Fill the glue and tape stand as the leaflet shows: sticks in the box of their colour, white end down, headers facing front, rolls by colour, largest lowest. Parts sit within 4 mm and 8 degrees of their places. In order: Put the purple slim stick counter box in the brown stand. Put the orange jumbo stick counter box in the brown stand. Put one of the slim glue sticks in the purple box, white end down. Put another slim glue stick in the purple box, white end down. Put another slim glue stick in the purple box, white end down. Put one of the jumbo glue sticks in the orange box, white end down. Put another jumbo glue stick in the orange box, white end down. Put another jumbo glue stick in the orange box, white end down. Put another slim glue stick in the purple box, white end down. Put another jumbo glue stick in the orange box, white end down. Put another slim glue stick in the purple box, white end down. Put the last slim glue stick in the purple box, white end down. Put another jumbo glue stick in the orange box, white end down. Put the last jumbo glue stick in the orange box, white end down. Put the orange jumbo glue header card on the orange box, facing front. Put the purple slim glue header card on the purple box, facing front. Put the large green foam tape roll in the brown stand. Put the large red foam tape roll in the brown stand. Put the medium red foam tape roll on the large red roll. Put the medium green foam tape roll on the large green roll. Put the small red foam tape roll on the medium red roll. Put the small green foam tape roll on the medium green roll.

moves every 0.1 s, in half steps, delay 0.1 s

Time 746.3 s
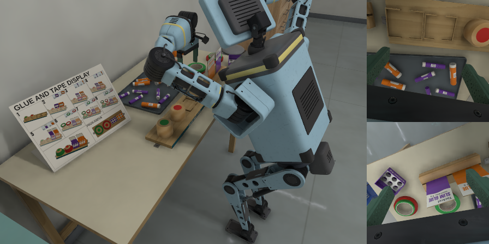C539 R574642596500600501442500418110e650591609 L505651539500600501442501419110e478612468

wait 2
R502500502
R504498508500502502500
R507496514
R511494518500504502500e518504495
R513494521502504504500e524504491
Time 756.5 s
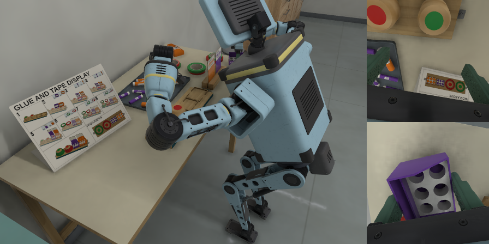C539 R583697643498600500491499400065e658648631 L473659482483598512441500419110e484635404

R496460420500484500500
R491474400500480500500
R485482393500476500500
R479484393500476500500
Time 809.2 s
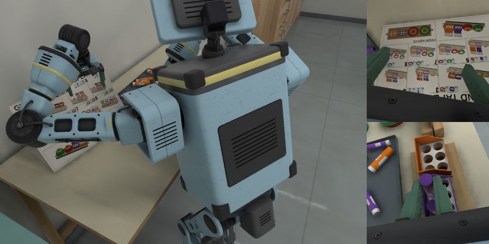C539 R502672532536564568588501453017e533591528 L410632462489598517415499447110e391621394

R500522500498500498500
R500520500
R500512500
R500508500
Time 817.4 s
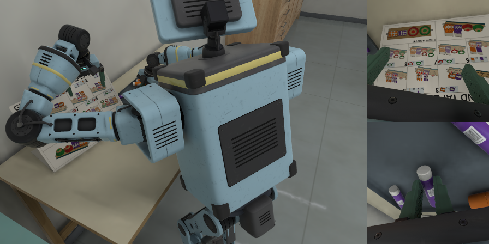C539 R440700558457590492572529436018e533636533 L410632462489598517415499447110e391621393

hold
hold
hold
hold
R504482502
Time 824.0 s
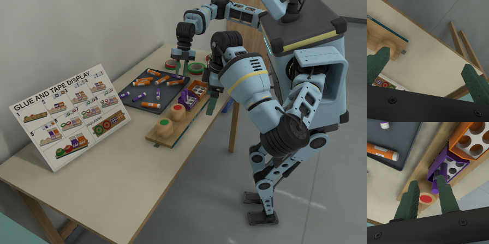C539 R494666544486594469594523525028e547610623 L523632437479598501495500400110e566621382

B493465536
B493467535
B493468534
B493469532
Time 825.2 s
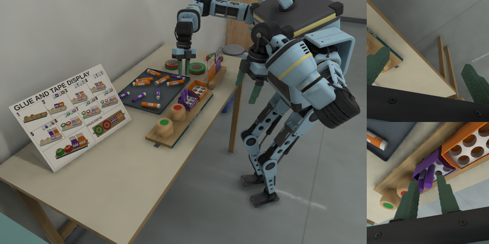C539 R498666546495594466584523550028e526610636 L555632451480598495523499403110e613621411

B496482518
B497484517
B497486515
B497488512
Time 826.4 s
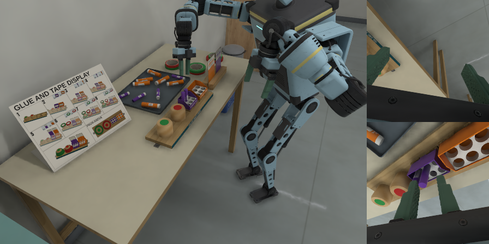C539 R499666547498594465579523557028e518610639 L564632458481598493532499405110e627621424

hold
hold
R486510511498506498503
R471522521498512494500
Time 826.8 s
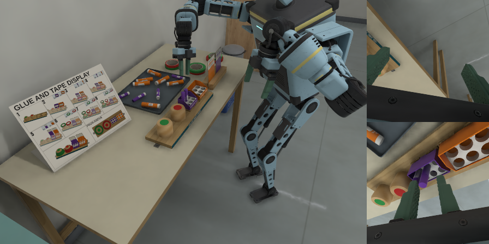C539 R499666547498594465579523557028e518610639 L564632457481598493532499405110e627621424

R452536534498520490500
R438544541495526488500
R430550547493530486500
R428552551493530484500e503532518
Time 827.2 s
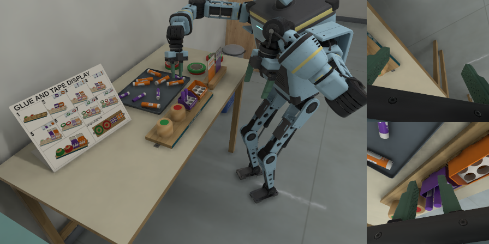C539 R487674555499593463589518542031e518616644 L564632457481598493532499405110e627621424

R426554554495532482500
R426554552495530484500
R432552547495528486500
R440544541497526486500
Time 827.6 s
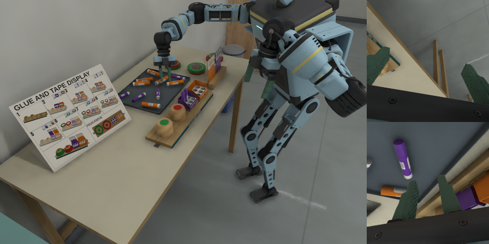C539 R471686566502591458598507520031e519624646 L564632457481598493532499405110e627621424

R455532532498520490500
R469522521498512494500
R484512511500506496500
R496504502500502500500
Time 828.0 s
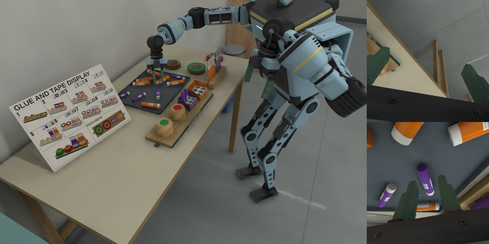C539 R462692573503590456600500507031e519630644 L564632457481598493532499405110e627621424

hold
hold
R500502496494500500500
R498504490488500499500
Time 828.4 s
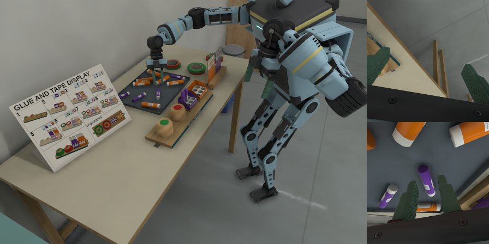C539 R462692572503590456600500507031e519630644 L564632457481598493532499405110e627621424

R495508488484502499500
R497508488482502499500
R497508488480500499500
R497508488480500499500e502518502
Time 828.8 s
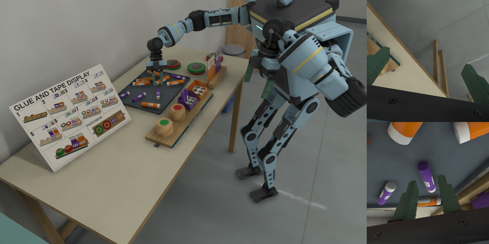C539 R461694570503583445600500506031e519634645 L564632457481598493532499405110e627621424

R498518490484502499500
R498526492488502499500
R502532494492500498500
R500528496
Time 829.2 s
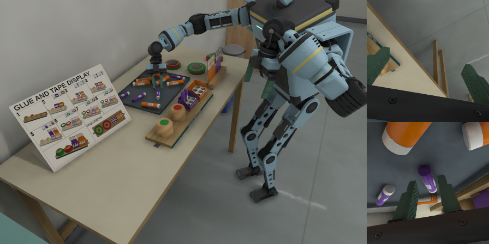C539 R460698568503577436600500505031e520639645 L564632457481598493532499405110e627621424

R500518500
hold
R500500500
hold
R500500500500500500496
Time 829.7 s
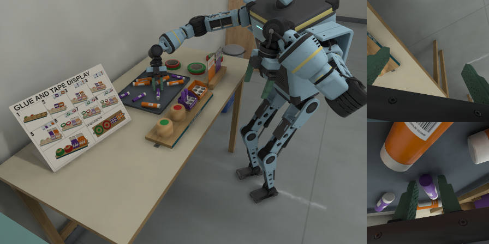C539 R460701568503576435600500505031e521642643 L564632457481598493532499405110e627621424

hold
R500500500500500500496
hold
R500500500500500500496
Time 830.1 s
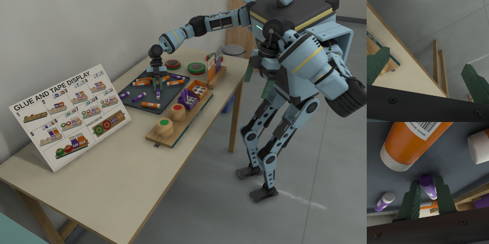C539 R460701568503576435600500505023e521642643 L564632457481598493532499405110e627621424

hold
R500500500500500500496
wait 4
R500500500500500500506
hold
hold
R500480500
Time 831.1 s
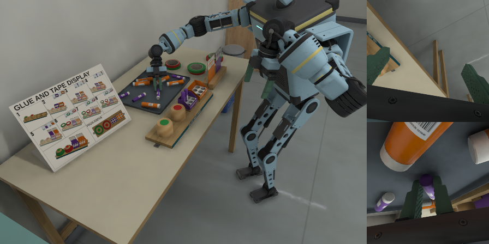C539 R460701568503576435600500505017e521642643 L564632457481598493532499405110e627621424

R498456498
R493430488502496506500
R491418474503492514500e488452497
R486416459505488522500
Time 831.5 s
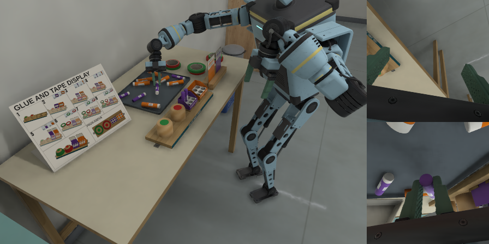C539 R459690566502577436600503507017e520638645 L564632458481598493532499405110e627621424

R486420449507482528500
R491428446508480532500
R498438448508482532500
R506448452510482532500
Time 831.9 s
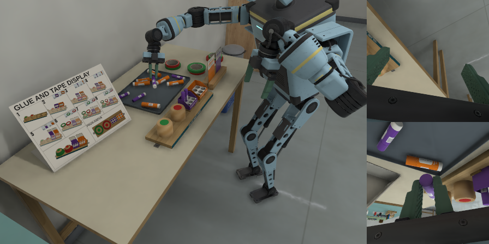C539 R457673555493580440595524521017e518627640 L564632457481598493532499405110e627621424

R510452455510480532500e497458484
R516460457512480531500
R520466459511480529500
R524474461511480529500
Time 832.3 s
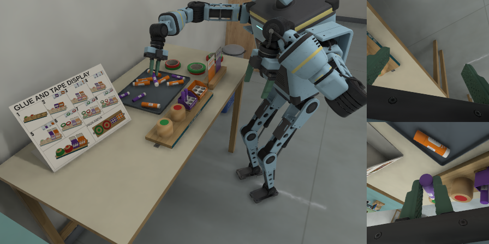C539 R460664545482582445583543537017e517619636 L564632457481598493532499405110e627621424

R528476463513480529500
R532480464513480529500
R534486464513480527500
R538490466515480527500
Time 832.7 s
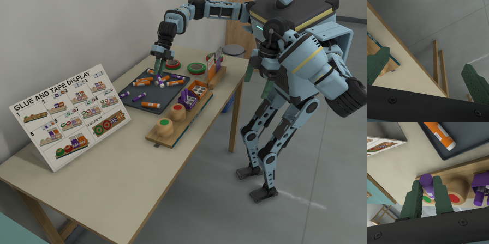C539 R467659537472582450565555553017e517613633 L564632457481598493532499405110e627621424

R541492468517480527500e503466476
R543494468517480527500
R545496470517480527500
R545498472517480527500
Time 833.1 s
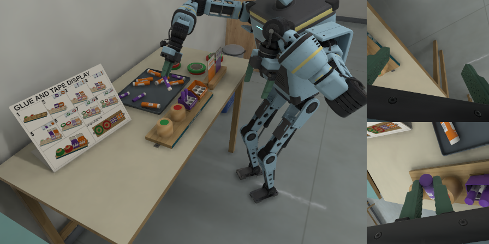C539 R476658530462581456543558569017e517607628 L564632457481598493532499405110e627621424

R545500476519482527500
R545500478519482525500
R545502480519480525500
R545502484521482525500
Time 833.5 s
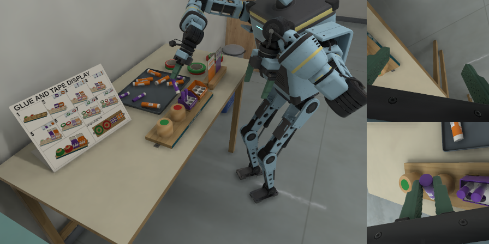C539 R486658525452579461521553582017e518602621 L564632457481598493532499405110e627621424

R545504486521482525500
R546504490523482523500e512474463
R548506494523482523500e514472463
R548506500523482523500e514474465
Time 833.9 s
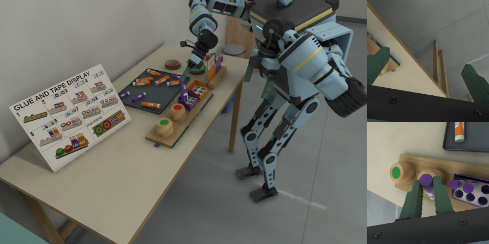C539 R496659522443575467500540592017e521597613 L564632457481598493532499405110e627621424

R546510506525484523500e514476467
R545512512525484523500
R545512518525484523500
R545520530527484521500
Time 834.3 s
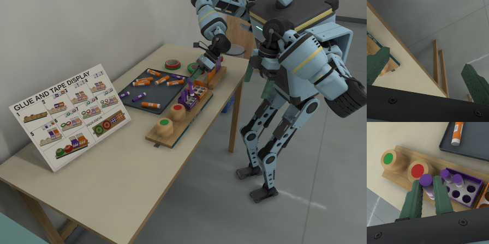C539 R506661524434570473482521596017e524592606 L564632457480598493532499405110e627621424

R536524540525484521500
R502536546519488515500
R468544546512494507500
R460540536
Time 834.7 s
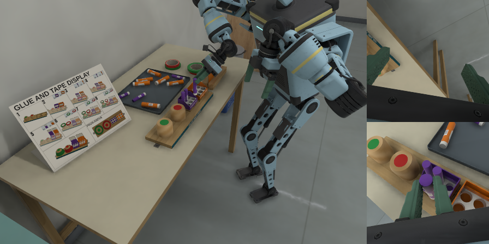C539 R510668533427564477471501596017e526590603 L564632457480598493532500405110e627621424

R467526522
R482512509
hold
hold
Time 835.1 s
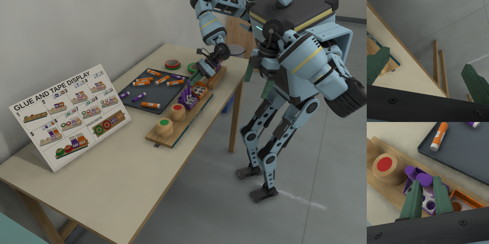C539 R504673537427565478471500596017e523593607 L564632457481598493532499405110e627621424

hold
R498502502500500502500
R496506506
R496508506
R496506506
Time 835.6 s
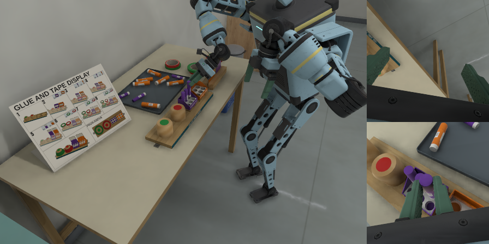C539 R504674538426564478471500596017e523594607 L564632457481598493532499405110e627621424

R496506504
R498506504
R498508502
R500508500
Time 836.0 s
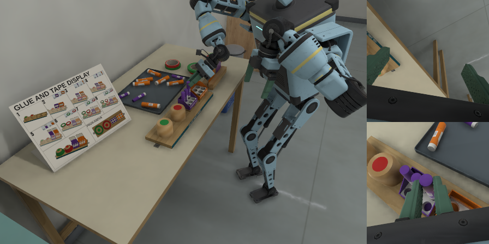C539 R503675539426564478471500596017e522595608 L564632457481598493532499405110e627621424

R500508500
R500508500
R500510500
R500510500e502498494
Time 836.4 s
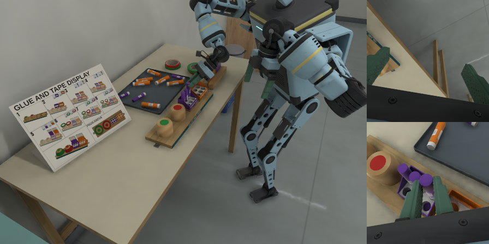C539 R503677539426564478471500596017e522596607 L564632457481598493532499405110e627621424

Re504498492
hold
hold
hold
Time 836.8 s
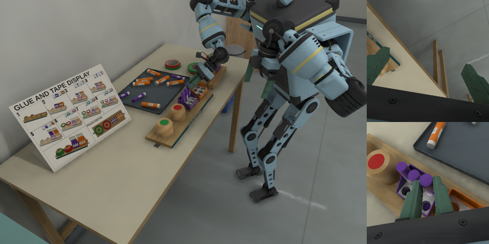C539 R503678539426564478471500596017e522596606 L564632457481598493532499405110e627621424

R500506500
R502514500
R502516500
R500512500
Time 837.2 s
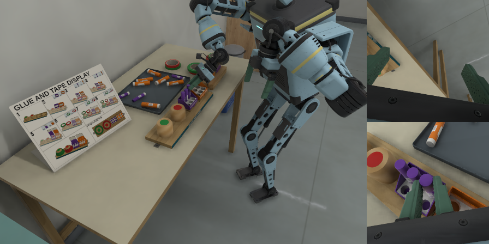C539 R503680539426564478471500596017e522597606 L564632457481598493532499405110e627621424

R498510500
R500506500500500500510
R500502500500500500506
hold
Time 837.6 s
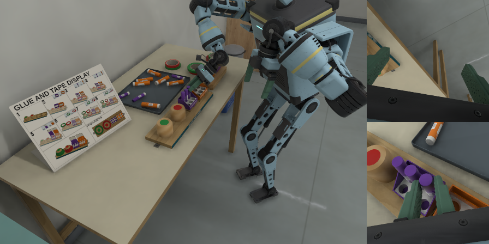C539 R503682539426564478471500596026e522599605 L564632457481598493532499405110e627621424

hold
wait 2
R506482502
R512462505
R508446508496504498500
